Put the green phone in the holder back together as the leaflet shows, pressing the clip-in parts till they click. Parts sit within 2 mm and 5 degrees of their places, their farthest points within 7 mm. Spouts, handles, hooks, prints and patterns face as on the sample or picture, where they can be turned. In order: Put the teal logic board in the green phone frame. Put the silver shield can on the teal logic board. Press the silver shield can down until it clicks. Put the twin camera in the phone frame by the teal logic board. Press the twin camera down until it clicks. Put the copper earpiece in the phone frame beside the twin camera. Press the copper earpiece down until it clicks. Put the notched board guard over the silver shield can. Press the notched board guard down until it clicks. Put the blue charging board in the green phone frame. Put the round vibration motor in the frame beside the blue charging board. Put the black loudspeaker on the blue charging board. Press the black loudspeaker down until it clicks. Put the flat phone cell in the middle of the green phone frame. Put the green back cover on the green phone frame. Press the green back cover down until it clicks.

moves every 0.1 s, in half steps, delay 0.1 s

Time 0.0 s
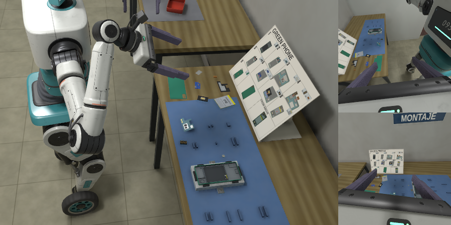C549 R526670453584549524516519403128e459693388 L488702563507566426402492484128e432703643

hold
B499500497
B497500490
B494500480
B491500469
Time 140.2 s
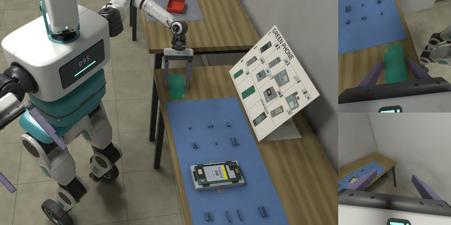C549 R441670348570548447433519429128e349693362 L534774526504586450400500492088e470703603

L500504500502500501486
hold
hold
hold
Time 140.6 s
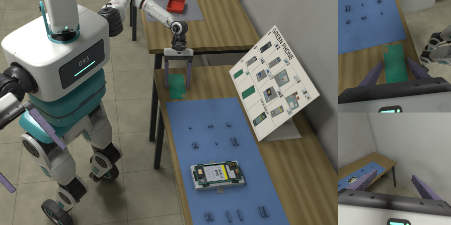C549 R441670348570548447433519429128e349693362 L534774526504587450400500492088e470703603

hold
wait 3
L503492493500498500500
L505482483500494500500
L511472461500484500500e516500498
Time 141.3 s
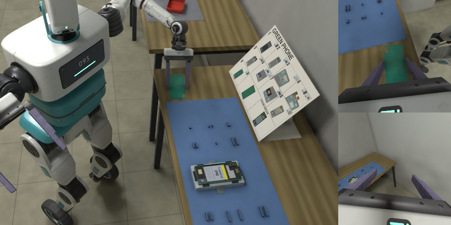C549 R441670348570549447433519429128e349693362 L534773525505587450400500490077e471703603

L517470442500476500500e532496496
L521472427500470500500e551492491
L522476420500468500500
L523478417498466499500
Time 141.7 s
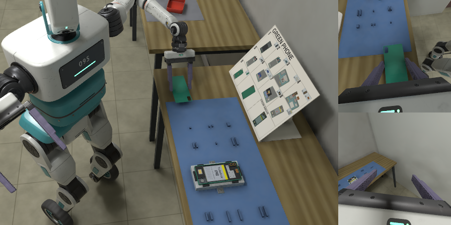C549 R441670348570549447433519429128e349693362 L538767512514587453404500472077e482701601

L524480415498464499500
L524484415500464500500
L525486417499464502500
L525486417497464501500
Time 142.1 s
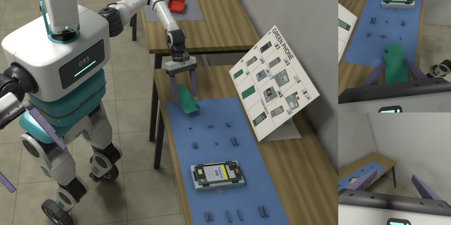C549 R441670348570549447432519429128e349693362 L543763493526587458415501448077e504694590

L523486417498464499500
L523488417498464499500
L523490417498464499500e582458389
L523492417500464500500
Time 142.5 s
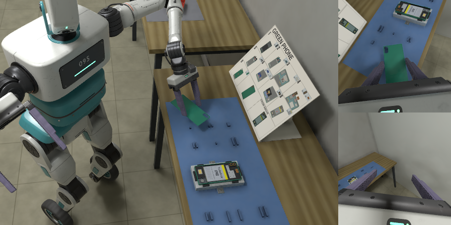C549 R441670348570549447432519429128e349693362 L548760475536587466432500427077e525685568

L523492417500464500500
L521494416498466499500
L521494418498466499500
L522494418500466500500e519490378
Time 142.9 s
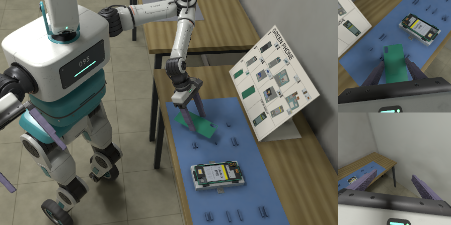C549 R441670348569549447432519429128e349693362 L554758456544587477453500411077e535681541

L523494417500466500500e509490383
L521498418498466499500e498496383
L521500418498466499500
L521500418498466499500
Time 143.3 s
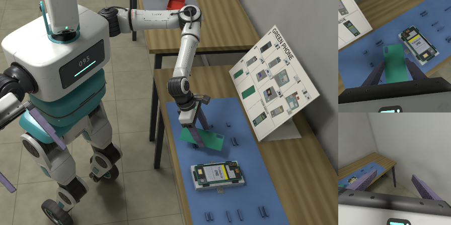C549 R441670348569549447432519429128e349693362 L558758438549587490479500402077e535680514

L522502418500466500500
L521506422501468498500
L520510430499472497500
L517512442499476497500
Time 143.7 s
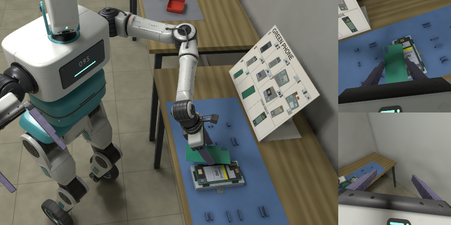C549 R441670348569549447432519429128e349693362 L563759421549587503504501400077e527685490

L514514456498482499500
L509516471498490499500
L506516485499494497500
L504510495
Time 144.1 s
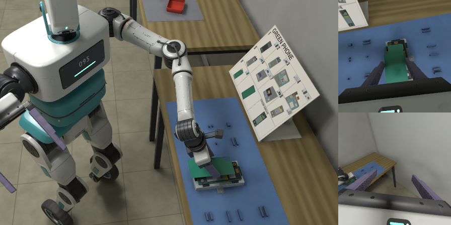C549 R441670348570549447432519429128e349693362 L565762412549587509517500401077e521690479

hold
hold
hold
hold
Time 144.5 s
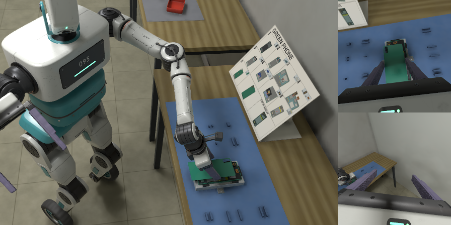C549 R441670348570549447433519429128e349693362 L565763412550586509517500402077e521690479

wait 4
L508502497
L516506493
L521508491
L525506493
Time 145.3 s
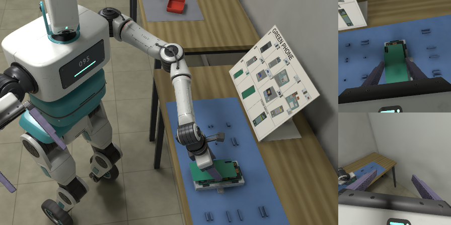C549 R441670348570549447433519429128e349693362 L568764411549587509517500402077e519692477

L520502493
L515500495
L508502497
L503504499
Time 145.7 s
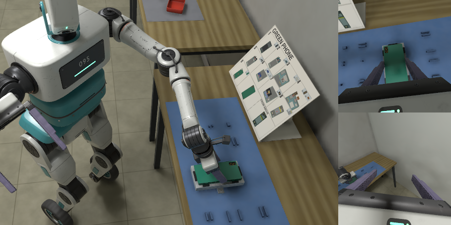C549 R441670348570549447433519429128e349693362 L572764410549587509517500402077e517693475

hold
L502502501
hold
hold
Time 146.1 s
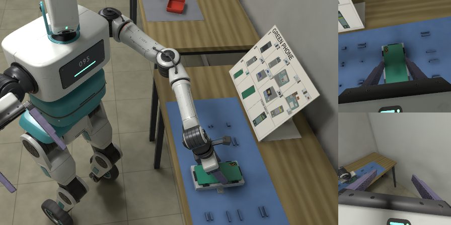C549 R441670348570549447433519429128e349693362 L572765410549586509517500402077e517694475

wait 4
L497498501
hold
L500500500
hold
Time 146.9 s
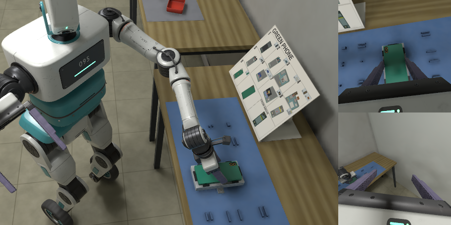C549 R441670348570549447433519429128e349693362 L572765410550586509517500402077e517693475

hold
hold
L500500500500500500505
hold
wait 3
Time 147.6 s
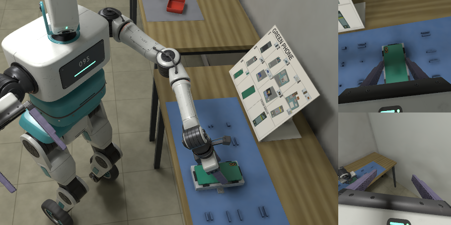C549 R441670348570549447433519429128e349693362 L572765410550586509517500402082e517693475

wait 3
L500496500
L500494500
hold
hold
L500500500500500500460
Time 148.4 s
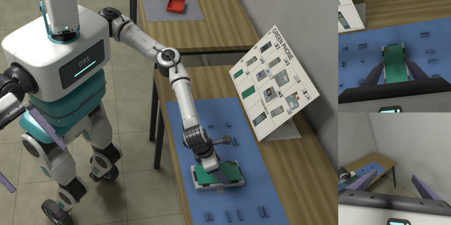C549 R441670348570549447433519429128e349693362 L572764410550586509517500402082e517693475

L500500500500500500460
L500500500500500500460
hold
L500500500500500500464
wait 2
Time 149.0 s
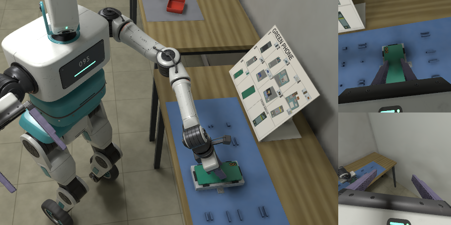C549 R441670348570549447433519429128e349693362 L572764410550586509517500402040e517693475

L500502500
L500506500
L497514501501500503500
L495522502502500505500
L492532503
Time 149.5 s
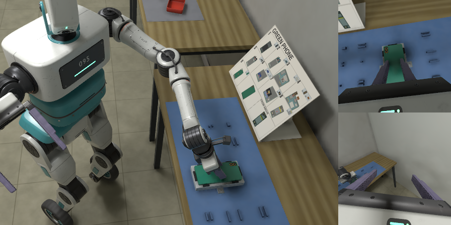C549 R441670348570548447433519429128e349693362 L572765410549587509517500402040e517693475

L490538503502500505500
L490540503503500508500
hold
hold
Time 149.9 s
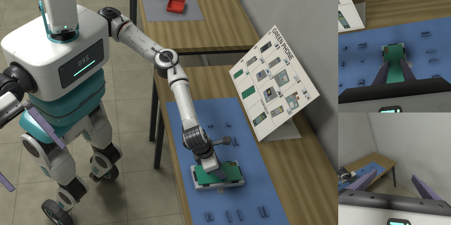C549 R441670349570548447433519429128e349693362 L572765410549587509518501402040e516694474

L491546505
L491550507503502508500
L491554507504502510500
L490558509
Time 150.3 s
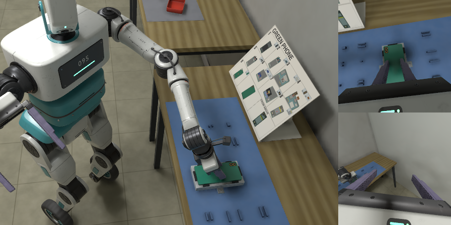C549 R440670349570548447433519429128e349693362 L572765410549587509517500402040e516695473

hold
hold
L493540506503500508500
L497520503501500503500
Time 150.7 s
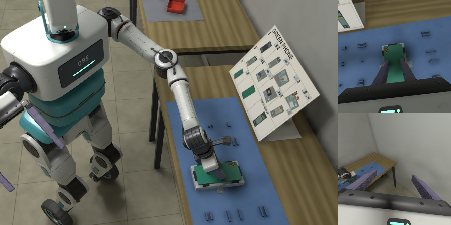C549 R440670349570548447433519429128e349694362 L572765410549587509518500402040e516694474

L499504502
L500490500500500500530
L498478499
L494468500
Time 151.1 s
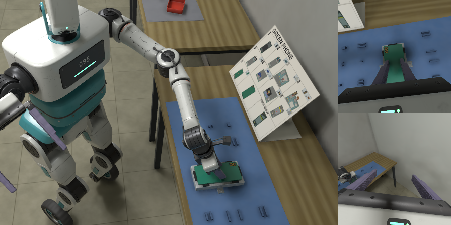C549 R441670348570549447433519429128e349693362 L572764410550586509518500402040e517692475

L486456498
L480440496
L476430496
L476430496
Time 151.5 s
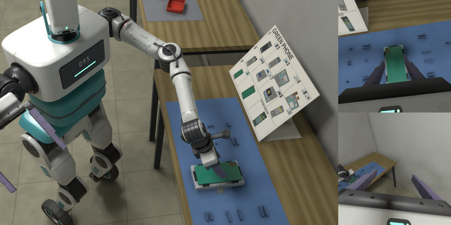C549 R441670348570549447433519429128e349693362 L569755409550586509517500402070e518687476

L479440498
L482454497
L488468497
L492482499
